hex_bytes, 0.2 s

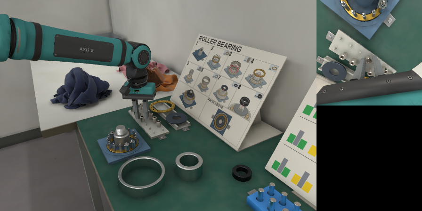R -90 450 816, 0 100 0, -98 0 22, 23. Camera 486, -3 45 89, 100 6 0

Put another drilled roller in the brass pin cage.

8017FF800800800800CB0
